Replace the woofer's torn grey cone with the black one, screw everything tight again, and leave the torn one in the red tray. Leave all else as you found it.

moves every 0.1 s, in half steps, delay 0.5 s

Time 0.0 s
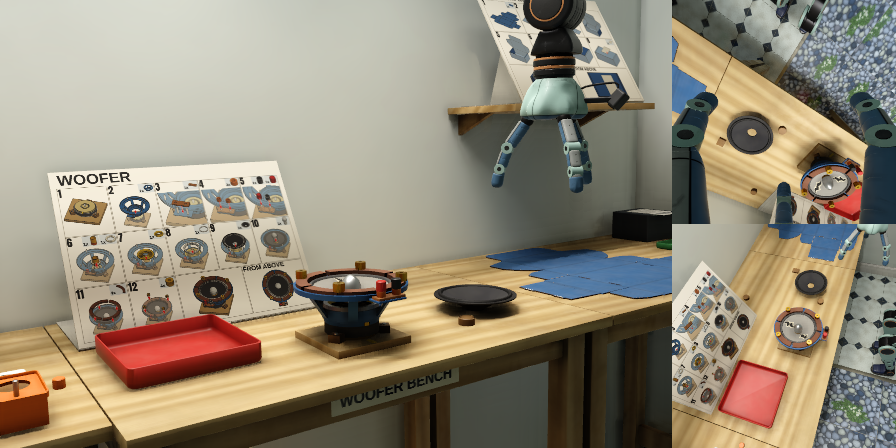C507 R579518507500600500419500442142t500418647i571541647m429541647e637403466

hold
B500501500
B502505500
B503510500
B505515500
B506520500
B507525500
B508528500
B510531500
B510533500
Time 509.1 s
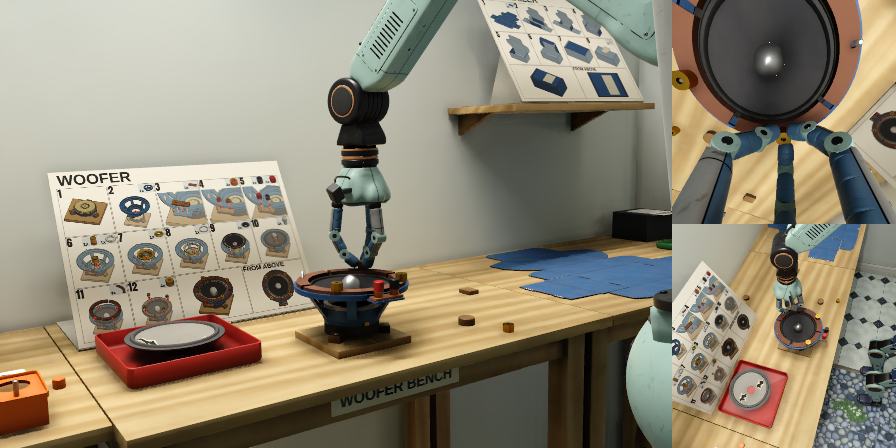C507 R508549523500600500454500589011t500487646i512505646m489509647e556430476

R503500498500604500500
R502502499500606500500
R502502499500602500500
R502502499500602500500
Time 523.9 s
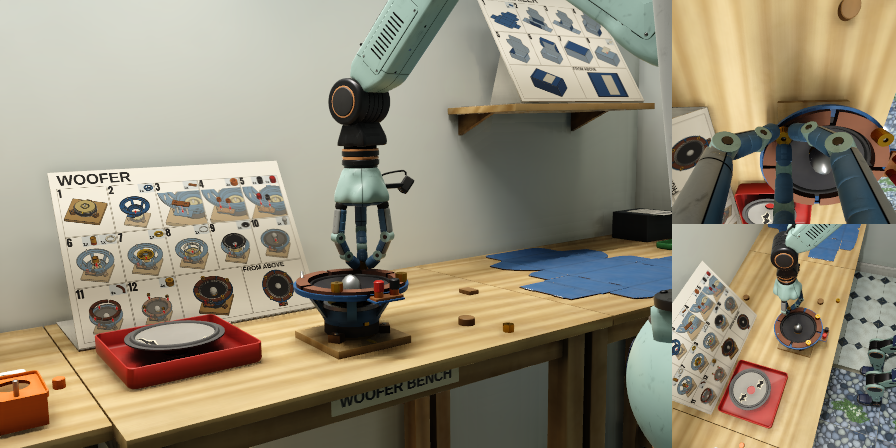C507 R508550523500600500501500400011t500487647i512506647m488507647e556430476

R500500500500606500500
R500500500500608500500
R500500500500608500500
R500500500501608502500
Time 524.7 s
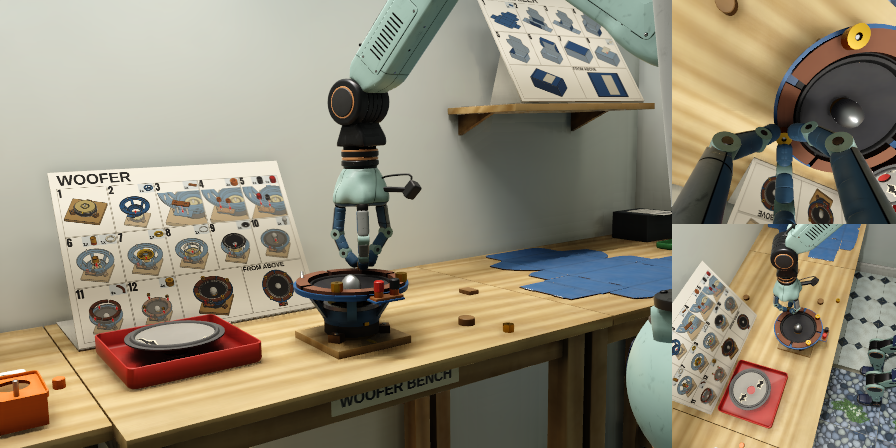C507 R508550523500600500409500458011t500487646i512506646m488507646e556430476

R500500500500608500500t500508496i488495494m510492494
R500500500501608502500
R500500500501606502500
R500500500500608500500
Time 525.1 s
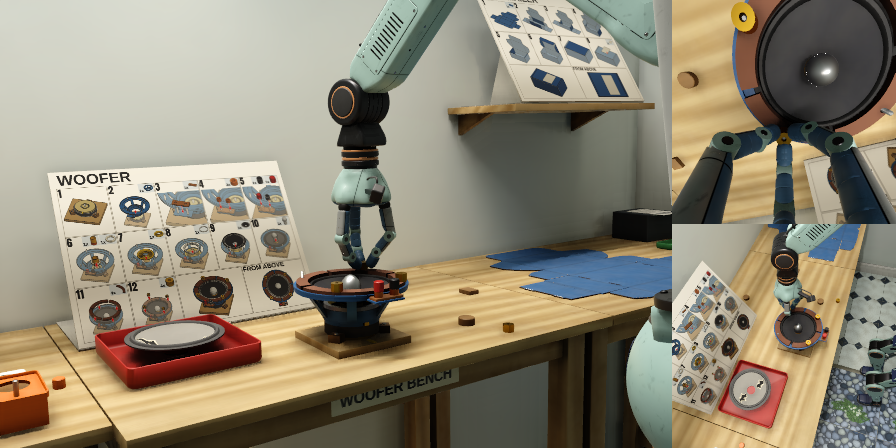C507 R508550523500600500407500537011t500487646i512506646m488507646e556430476

R500500500500606500500
R500500500500606500500
R502500499501608502500
R502500499501608502500
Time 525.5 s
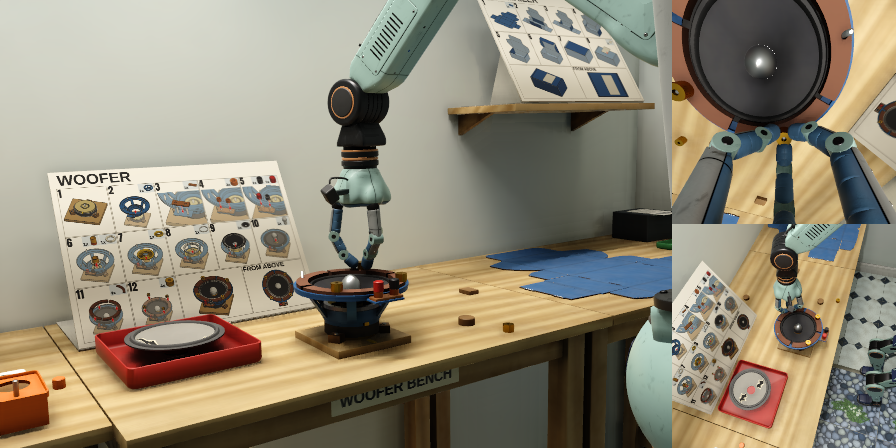C507 R508550523500600500464500593011t500487646i512506646m488507646e556430476

R500500500498606501500
R500500500498608501500i487496494m509491494
R500500500500608500500
R500500500500606500500m507489494
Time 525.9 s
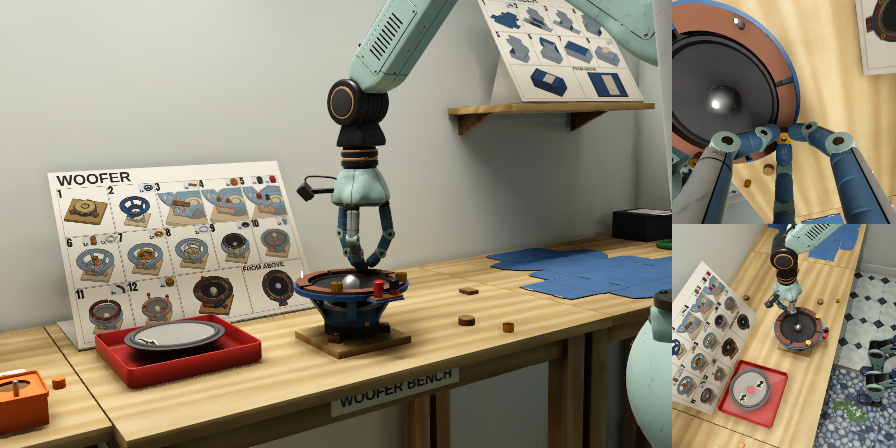C507 R508550523500600500543500590011t500487646i512507646m488507646e556430476

R500500500500606500500t500507497i488498495m505489495
R500500500500600500500t500506497i490500495m503489496
R500500500500562500500m504492496
Ri489503496m506491496
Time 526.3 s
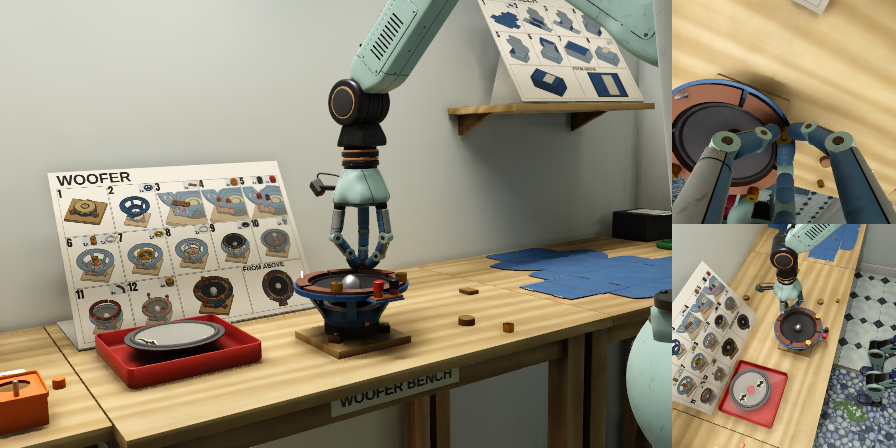C507 R508550523500600500595500530011t500487646i513506647m489508646e556430476

Rt500507497i488503496m507490495
Rt500508497i486503495m508488494
Rt500506497i489502496m507492495
Rt500502499i496500499m502497499
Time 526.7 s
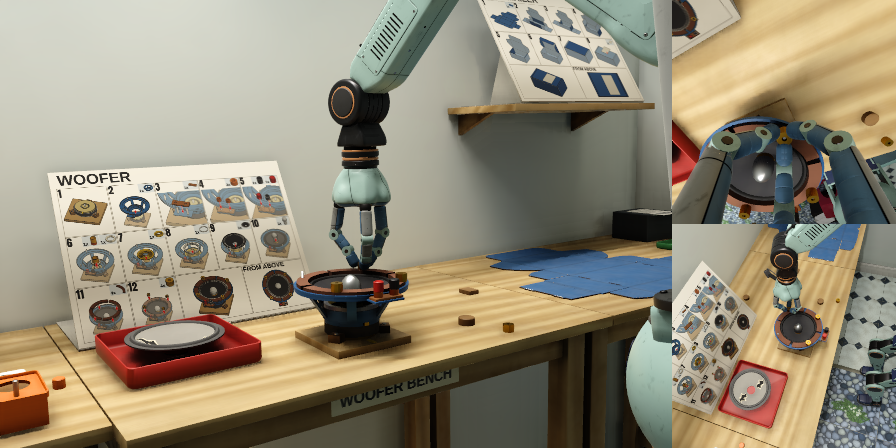C507 R508550523500600500589500454011t500487646i513504646m488507646e556430476

Rt500498500i501500500m499500500
Rt500496500i503502500m497501500
Rt500496500i503503500m496502500
hold
Rm498501500
Rt500499500i501502500m499500500
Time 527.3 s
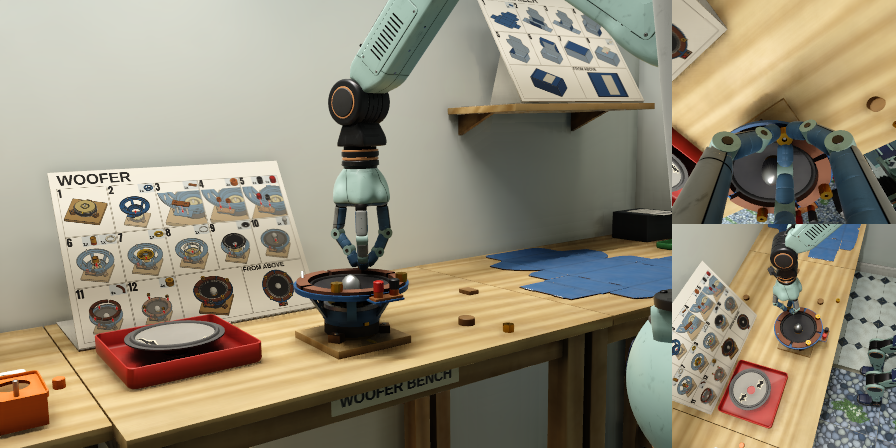C507 R508550523500600500584500446012t500487646i513503646m488509646e556430476

R500500500500494500500t500499500i500503500
R500500500500456500500t500498500
R500500500500414500500m499500500
R500500500500396500500i500501500
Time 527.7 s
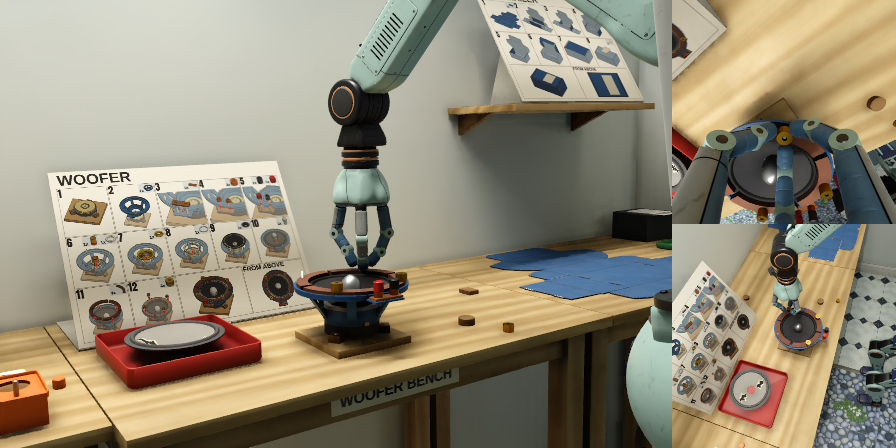C507 R508550523500600500584500446020t500483646i517506646m484510646e556430476

R500500500500400500500
R500500500500438500500
hold
hold
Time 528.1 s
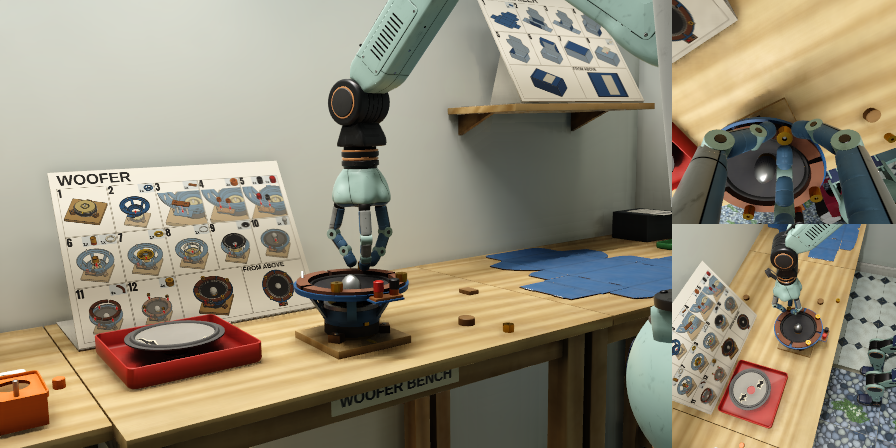C507 R508550523500600500594500467022t500481646i517509646m484510646e556430476

R500500500500500500500
hold
Rt500505500i496498500m504497500
hold
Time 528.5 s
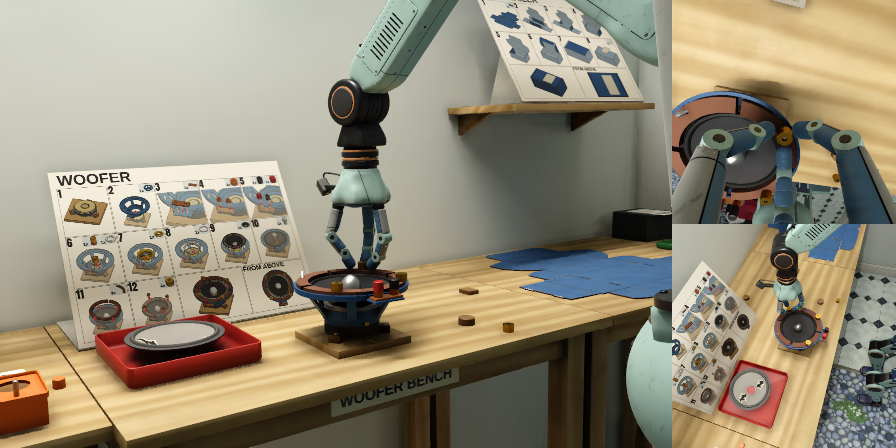C507 R508550523500600500597500524023t500480646i517509646m483510646e556430476

hold
Rt500505500i496498500m504497500
Ri500501500m502499500
Rt500500499i499500499
R500500500t500504497i492496496m507496496
Rt500509495i486492492m513492492
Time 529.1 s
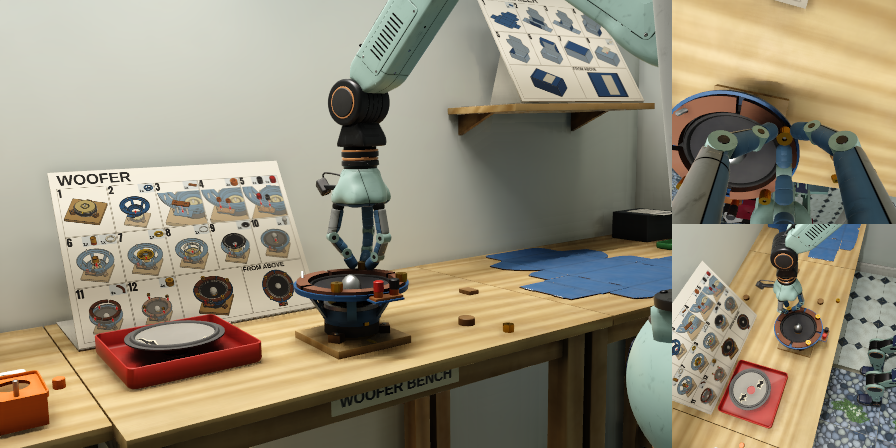C507 R508550523500600500597500524016t500485646i514508647m486508647e556430476

R500500500500506500500t500509496i488493494m512493493
R500500500500536500500
R500500500500562500500
R500498500500546500500i488494494m511492494
Ri488496494m509492494
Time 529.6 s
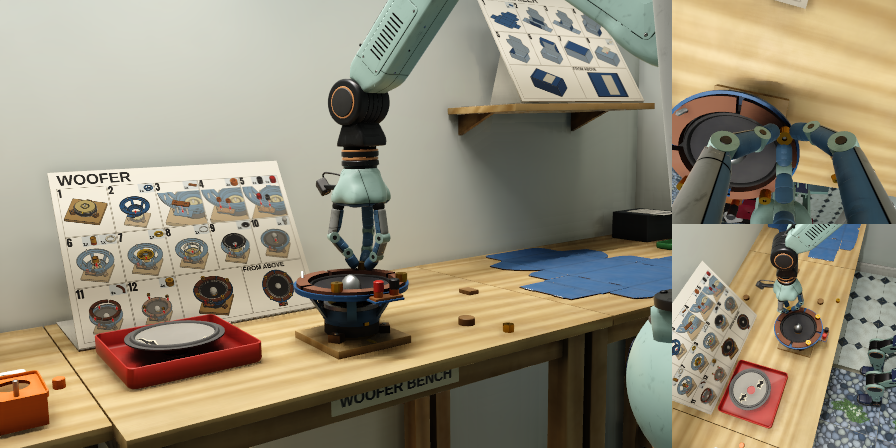C507 R508550523500600500597500524013t500486646i513507646m488507647e556430476

Ri486496494m509491494
Rt500510495i484495492m510490493
Rt500508496i487496494m508492494
R501500502500502500500t500503499i496499498m503497498
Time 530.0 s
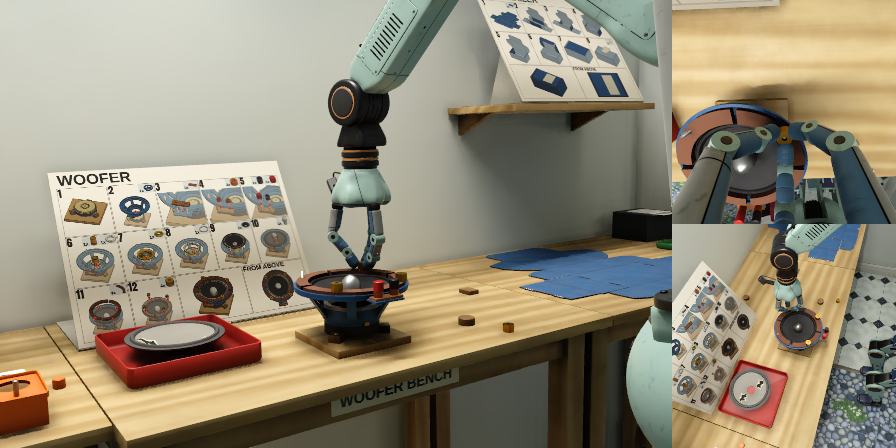C507 R508550523500600500600500496011t500487646i513505646m489508646e556430476

Rt500499500i501501500m499501500
Rt500497500i503502500m497502500
Rt500495500i504503500m496502500
R500500500t500493500i505504500m494502500
Rt500495500i503503500
Ri501503500m496500500
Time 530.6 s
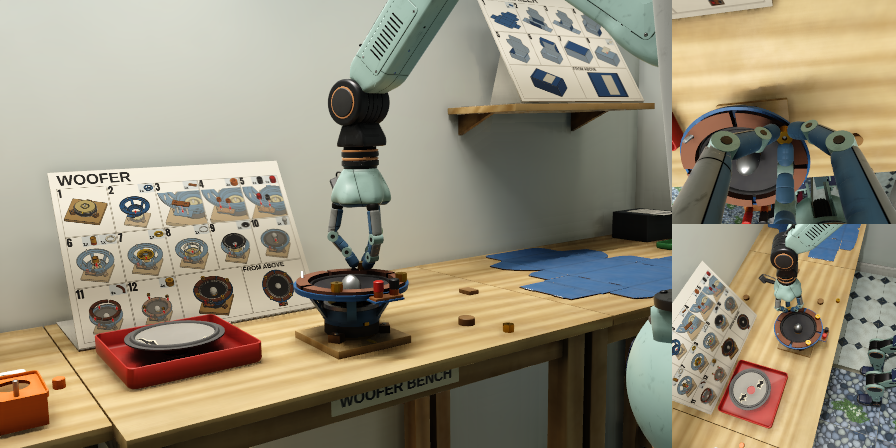C507 R508550523500600500600500493012t500487646i514505646m489508646e556430476

R500496500500498500500
R500474500500488500500
R503452498500474500500
R524456492500442500500
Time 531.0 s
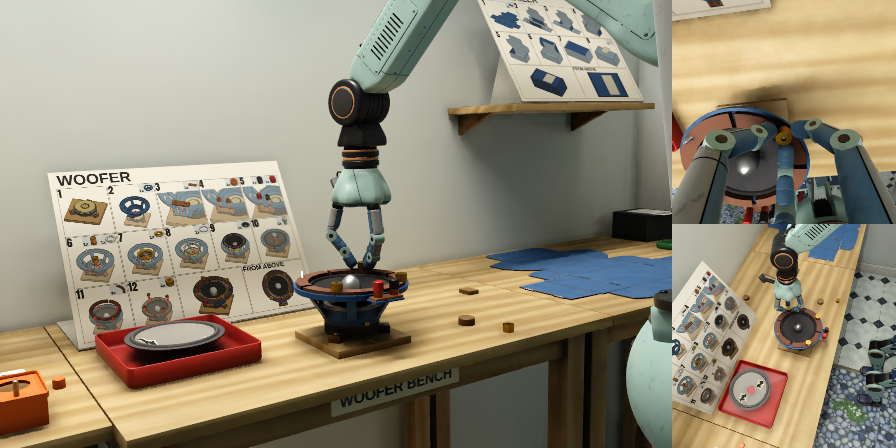C507 R508550523500600500600500492021t500481646i517508646m485511646e556430476

R546474490500412500500
R558488487500398500500
R561496485499398498500
R561500485501396497500
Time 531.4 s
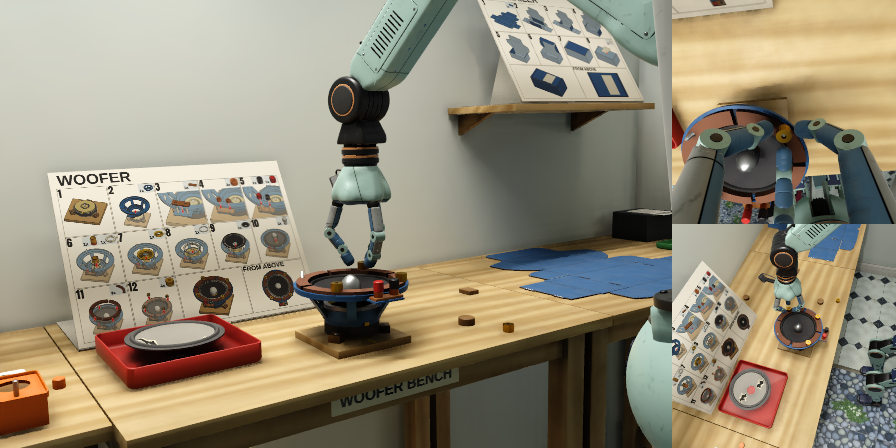C507 R508548523500600500600500496027t500479646i518511646m482511646e557429476

R564500486502396499500
R563500484499396498500
R563500484499394498500
R560500486499398498500
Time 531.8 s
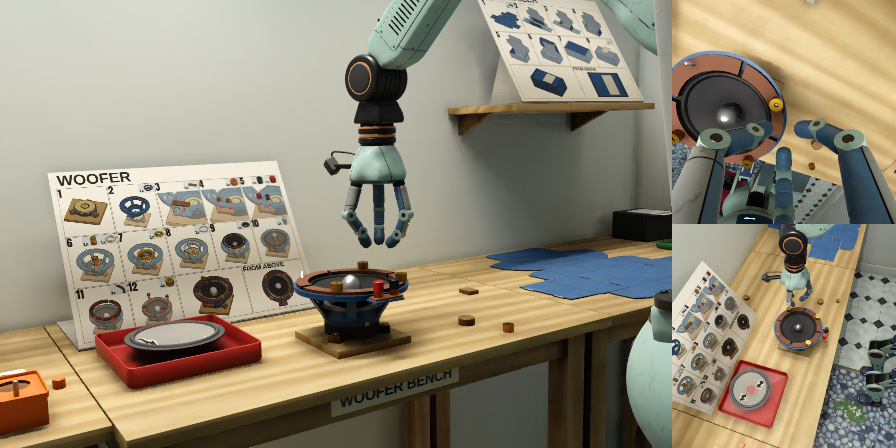C507 R516541521499600500586500552027t500478646i518511646m481511646e563422472

R561500485499398498500
R561500485499394498500
R561500485499396498500
R561504485499396498500
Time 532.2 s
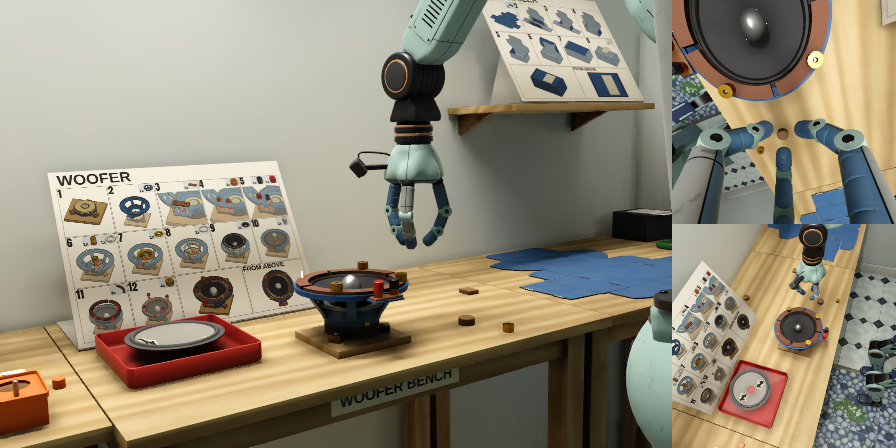C507 R530541518500600500523500597027t500478646i518511646m481511646e570416469

R560512486501398497500
R555522487502398499500
R549532488500396500500
R540544492499396498500
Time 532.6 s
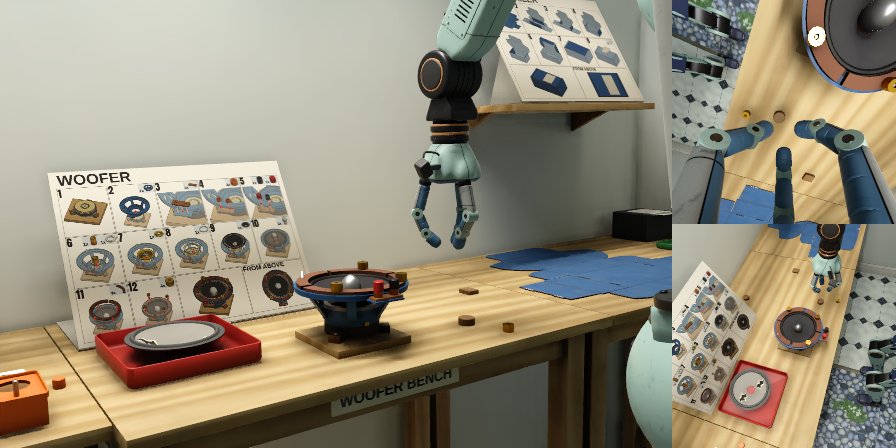C507 R544541515500600500448500585027t500478646i518511646m481511646e576412466

R529552494501396497500
R518560496502394499500
R509562499500402500500
R503564501499424498500
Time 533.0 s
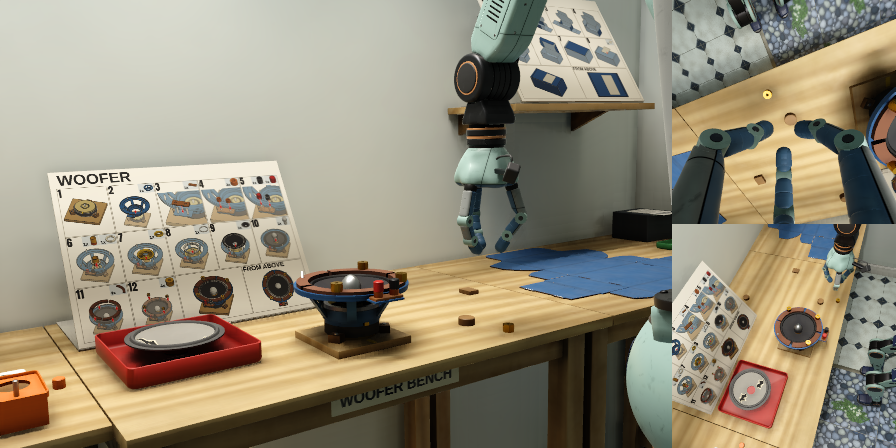C507 R557543512499600500403499523027t500478646i518511646m481511646e581410465

R500560500502452499500
R499536498502478499500
R502512499500494500500
hold
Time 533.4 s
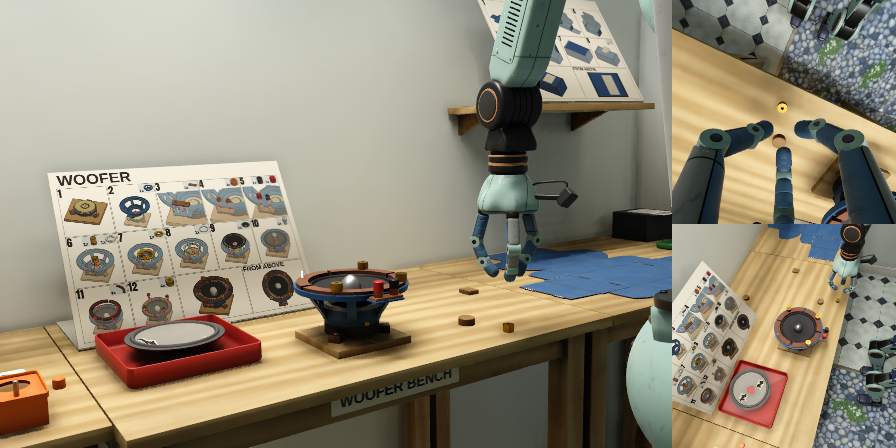C507 R564555510500600500415500447027t500478646i518511646m481511646e580414473

hold
R498518501
R498534501
R501534502
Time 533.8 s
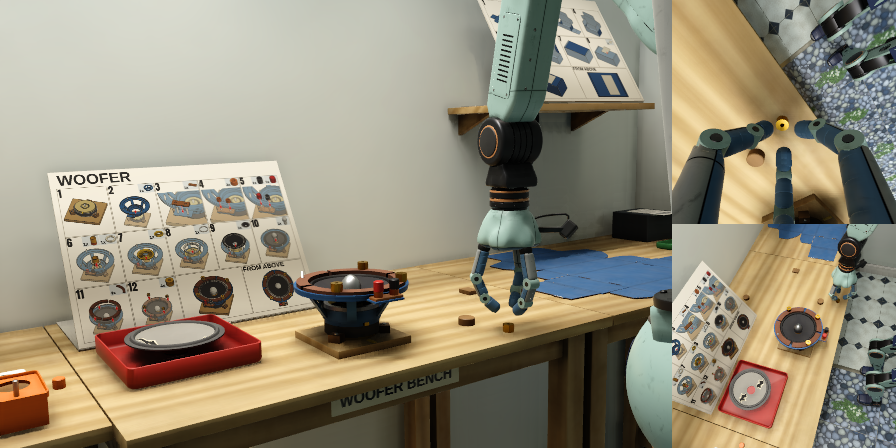C507 R564567510500600500443500418027t500478646i518511646m481511646e576422481

R501524502
R500514500
hold
hold
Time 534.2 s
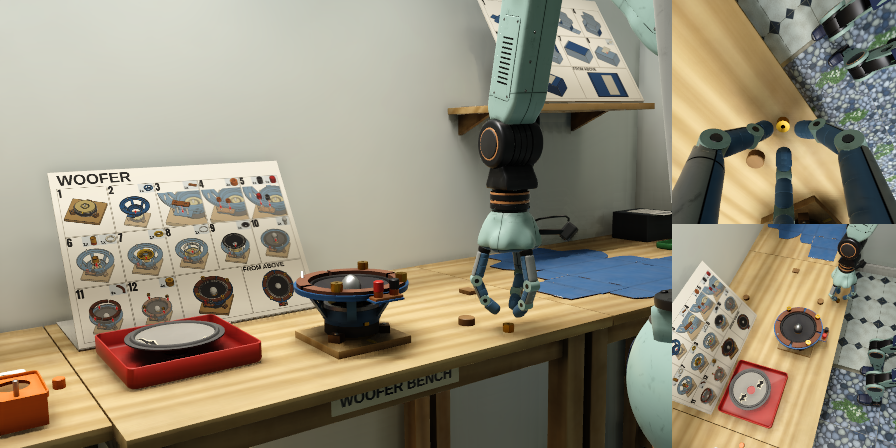C507 R564568510500600500443500418027t500478646i518511646m481511646e576423482

hold
Rt500504500i496498500m504498500
hold
Rt500504500i496498500
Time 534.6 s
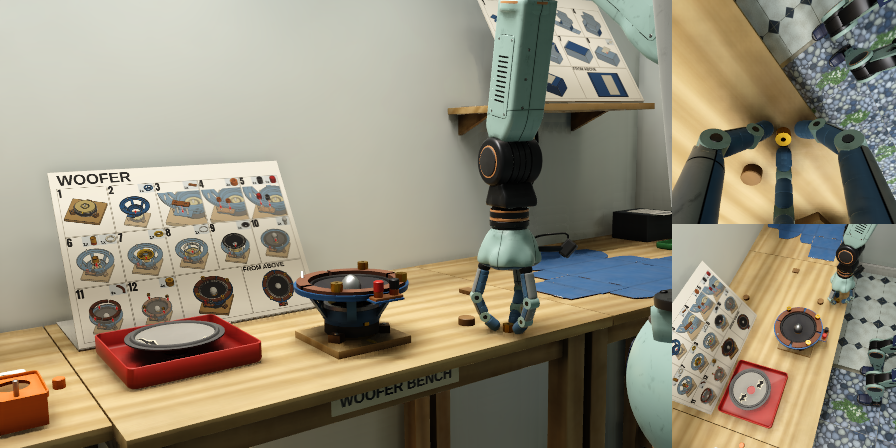C507 R564574510500600499443500418027t500478646i518511646m481511646e574428486

Rt500504500i496498500m504498500
Rt500504500i496498500m504498500
Rt500504500i496497500m504498500
Rt500502500i496497500m502499500
Rt500502499i497498498m503498498
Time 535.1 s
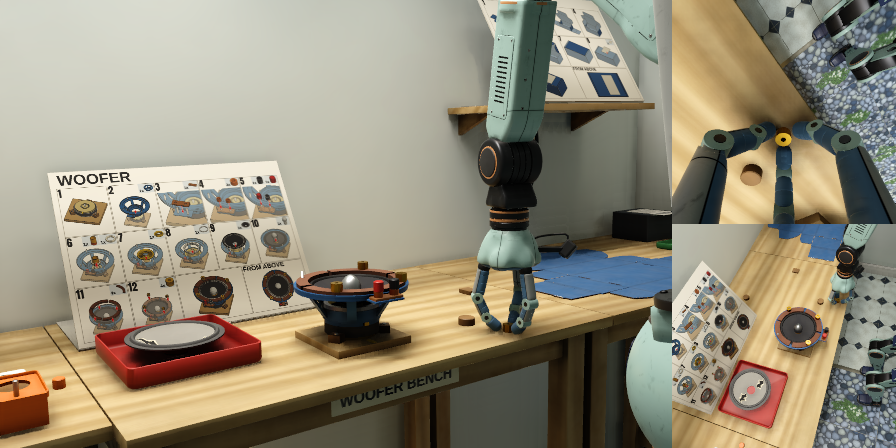C507 R564574510500600500443500418020t500482646i516509646m484509646e574428486

Rt500505497i493496496m507496496
Rt500507496i491495494m510494494
Rt500506497i493496496m507496496
hold
hold
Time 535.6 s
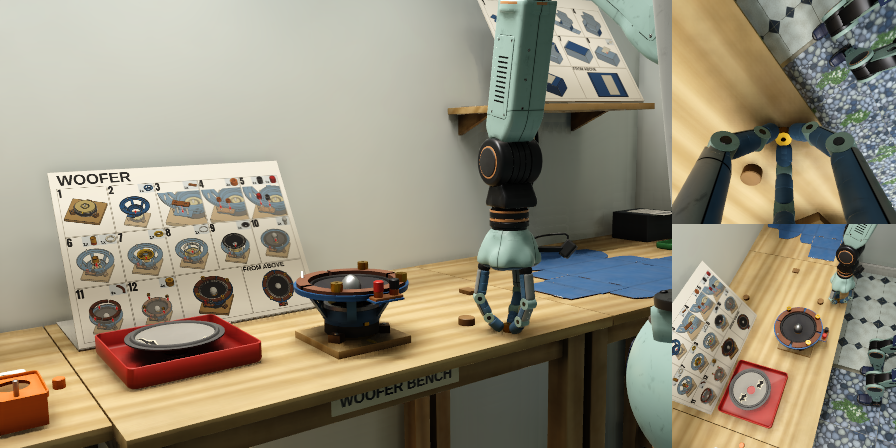C507 R564574510500600500443500418014t500485647i512507647m487508647e574427486

R500476500m507495496
R500450500
R502420499i493495496
R498400497t500506497m508495496
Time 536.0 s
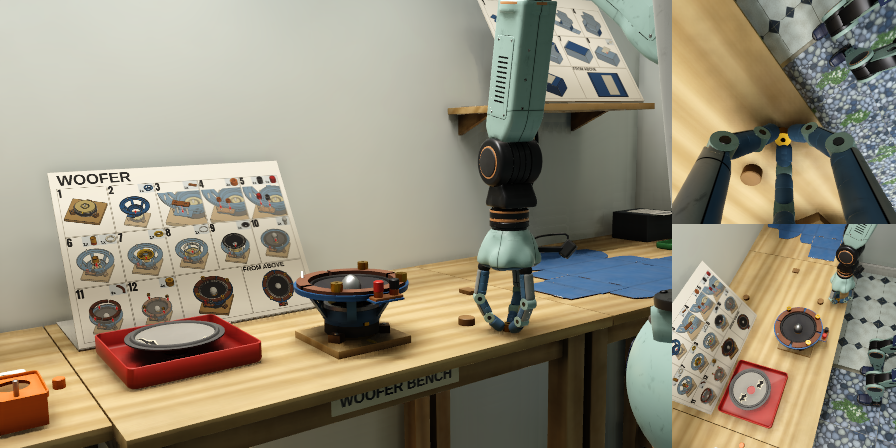C507 R564574510500600500443500418012t500486646i511507646m488507646e574428486

R480390498t500507497i492495496
R458396500t500508497i491494495m510494495
R425424500
R396458499
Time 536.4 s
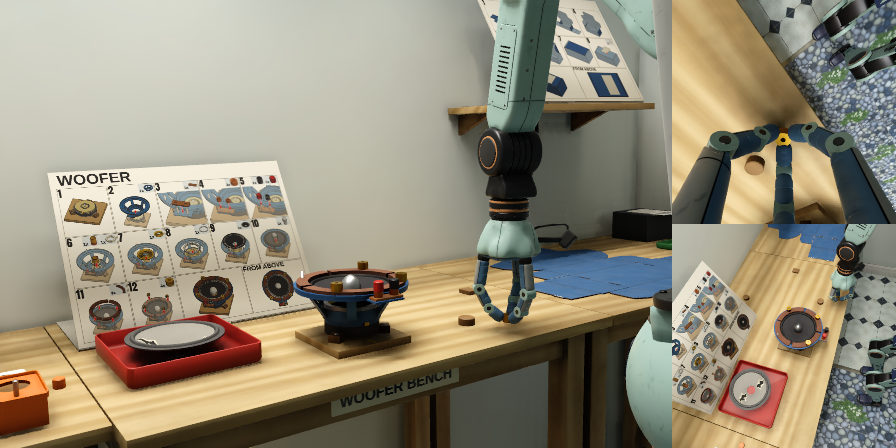C507 R564569511500600500443500418012t500486646i511507646m488507646e576423483

R381484502t500508496m509494495
R376498502
R377502499
R379502498
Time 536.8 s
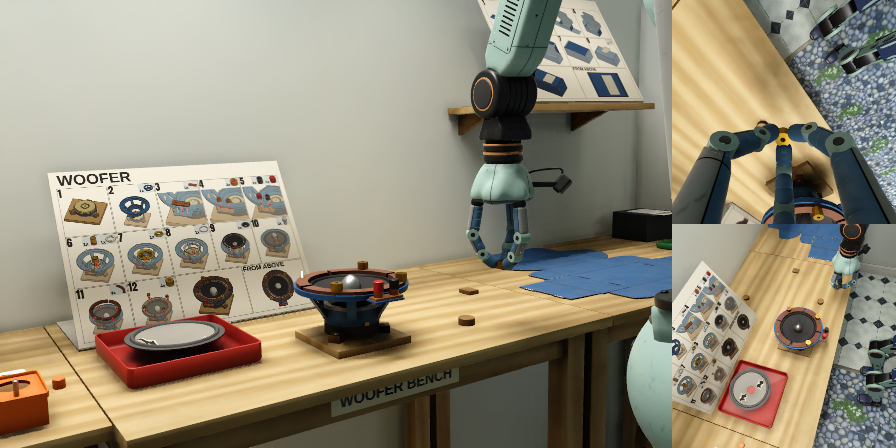C507 R560546510500600500443500418011t500486646i511507646m488507646e581410466

R379502498
R380504500
R378504501
R380502500
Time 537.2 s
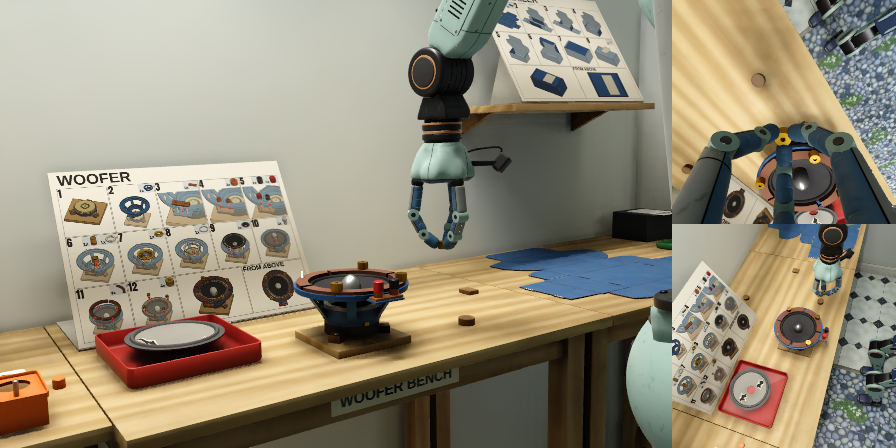C507 R535540510501600500443500418011t500486646i511507646m488507646e573412465

R393502499
R415502499
R452502499
hold
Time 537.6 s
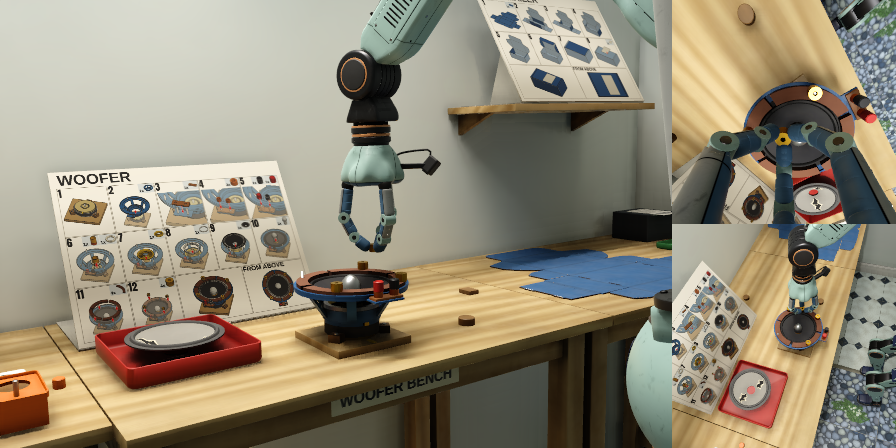C507 R509541510501600500443500418011t500486646i511507646m488507646e560421467

hold
R501498502501500502500
R500502500
R500520500
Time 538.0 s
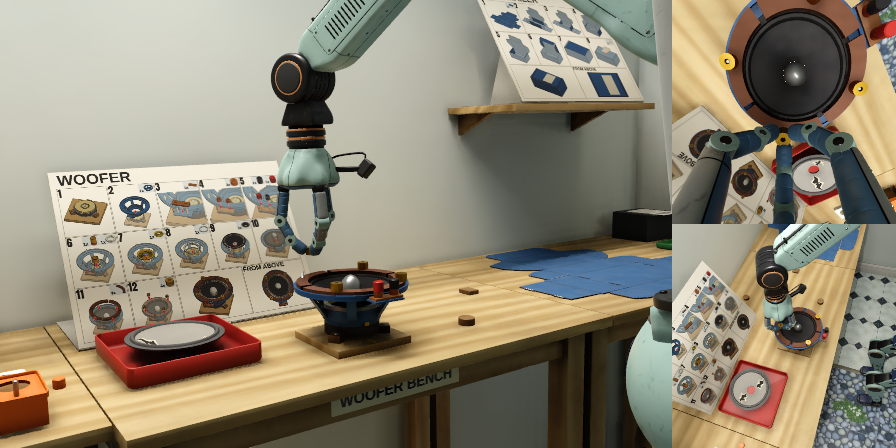C507 R486541509501600500443500418011t500486646i511507646m488507646e547431468

R501536502
R499534503i490495495m508493495
R500520500
R502516499
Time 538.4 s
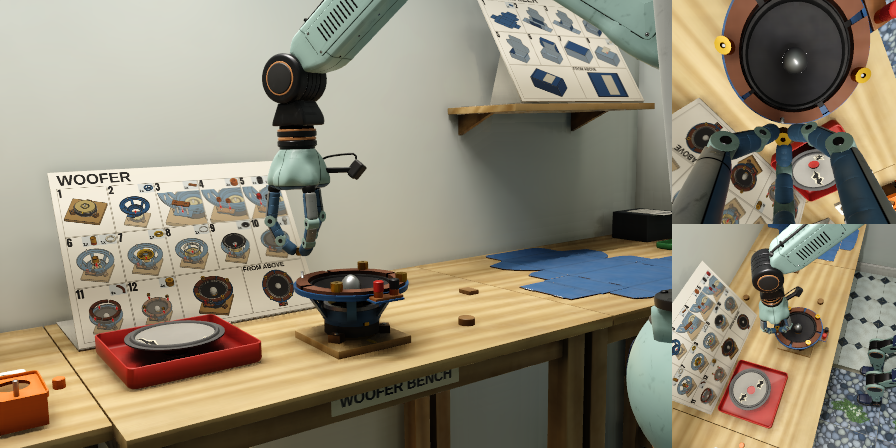C507 R484541509500600500443500418011t500486646i511507646m488507646e546432468

R500514500
hold
R500502500500508500500
R498500501500546500500
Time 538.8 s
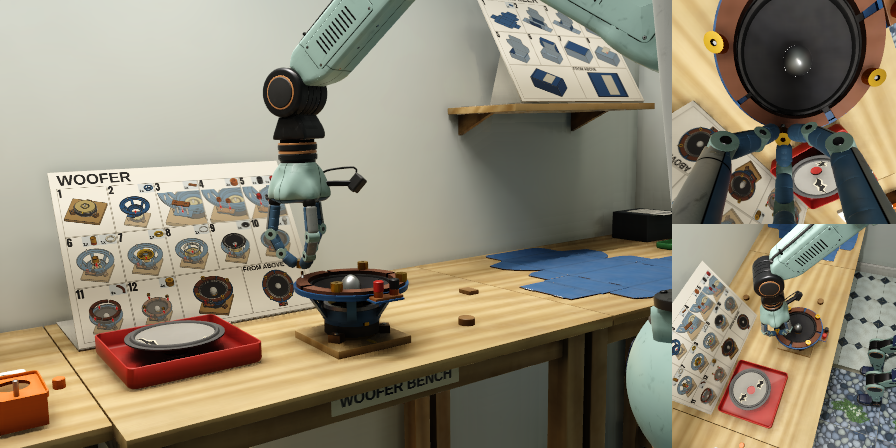C507 R484547509500600500443500418011t500486646i511507646m488507646e545435470

R498500501500586500500
R498500501501602502500
R499500503501608502500i491494495
R501500502498608501500
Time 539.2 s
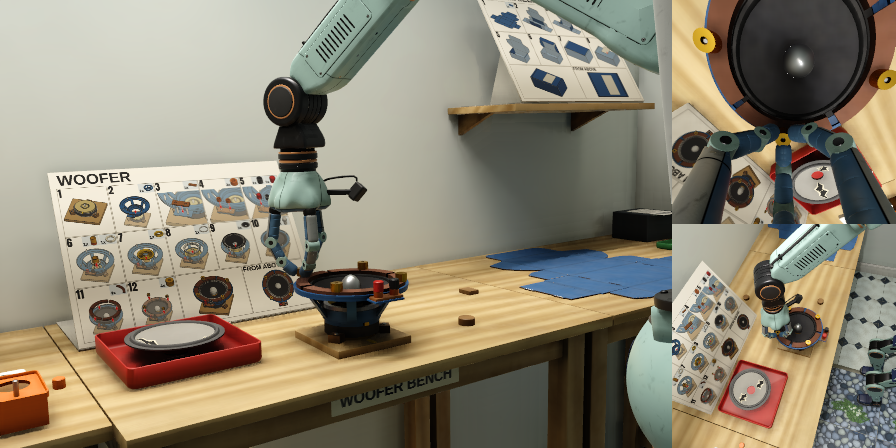C507 R484550509500600500443500418011t500486646i511507646m488506646e544436470

R501502502498608501500
R501502502500608500500
R501500502500608500500
R501500502500606500500
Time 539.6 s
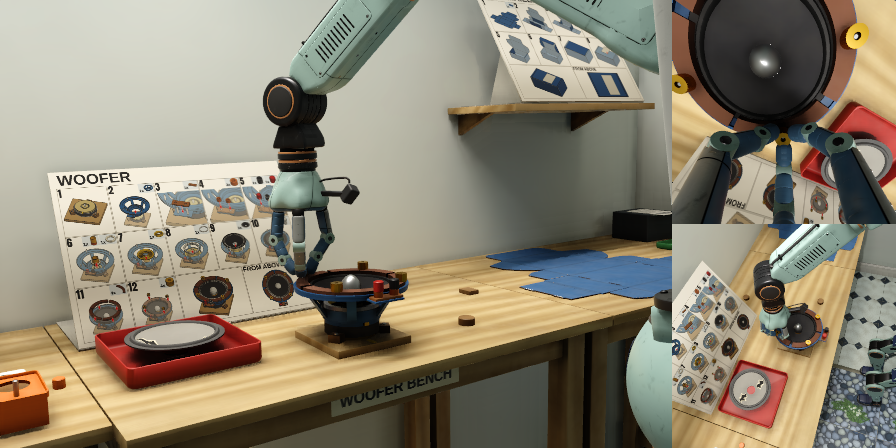C507 R484550509500600500409500458011t500486646i511507646m488507646e544436470

R501500502500608500500
R501500502501608502500
R503502501501608502500
R503500501498606501500
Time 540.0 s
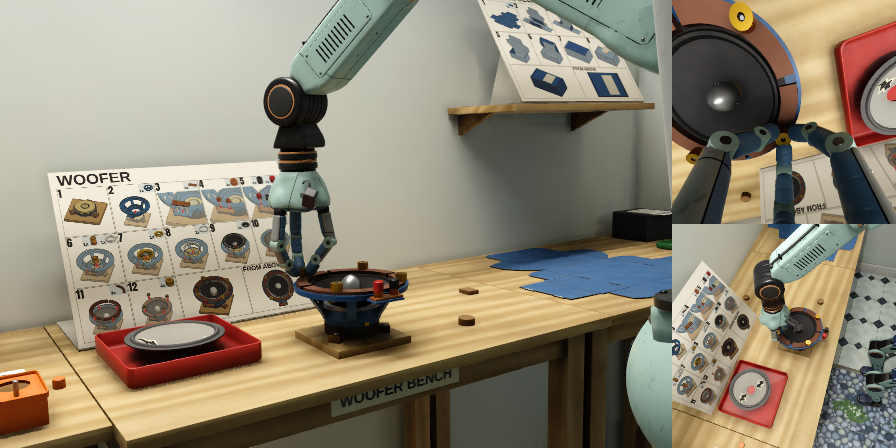C507 R484550509500600500408500538011t500486646i511507646m488507646e544436470

R503500501498608501500
R502502499500608500500
R502500499500606500500
R502500499500608500500t500509496m507493496
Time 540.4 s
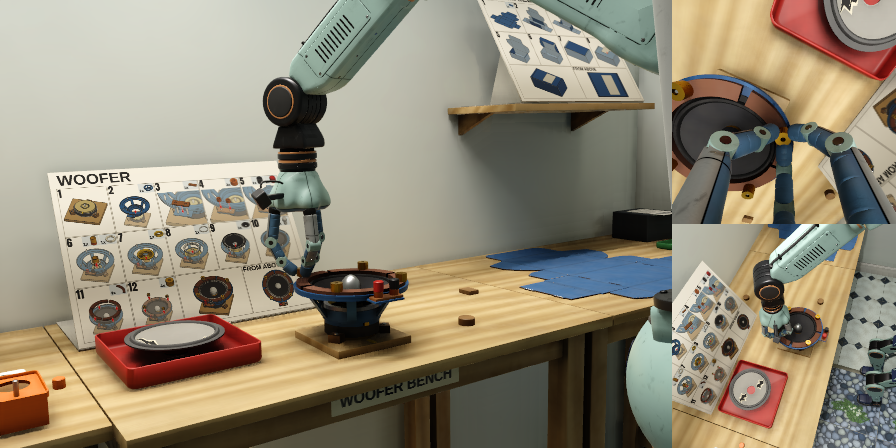C507 R484550510500600500465500593011t500486646i511506646m488507646e544436470

R502500499500608500500
R502500499500608500500
R502502499500606500500
R499502498500606500500
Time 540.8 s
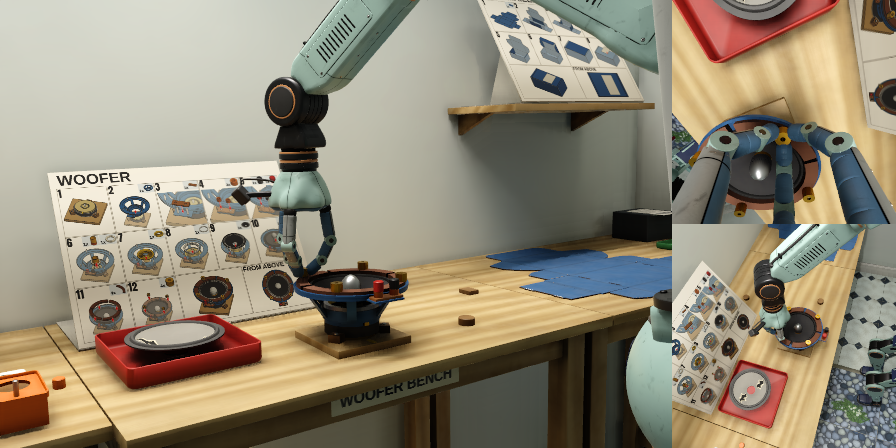C507 R484550510500600500544500590011t500486646i512506646m489507646e544436470

R499500498500600500500
R500500500500560500500
R500500500500520500500
hold
